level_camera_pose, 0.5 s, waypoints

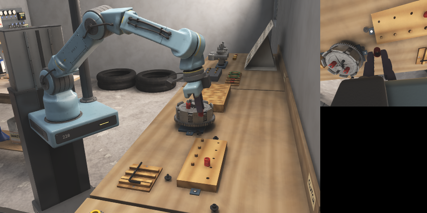R 110 329 863, 19 98 -6, -32 0 -95, 16. Base. Camera 460, -2 35 94, 100 5 0
R528582466519598494468500405016 B500500500

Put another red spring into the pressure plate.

R529581493518598494468500405010
